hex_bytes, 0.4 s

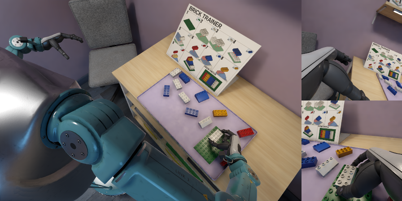R 272 724 184, -42 75 51, 76 -1 65, 39, tips 19 9 125, 17 81 125, 6 45 63. L -411 528 585, 85 41 -33, -39 8 -92, 96, tips 15 12 123, 21 -106 124, 4 -106 125. Base. Camera 748, -5 88 47, 100 5 0

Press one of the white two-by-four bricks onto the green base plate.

7E37F6836800800800C138048077F37FC7FD7F4800800800800800800800800800000800800800800800800800800800800800800
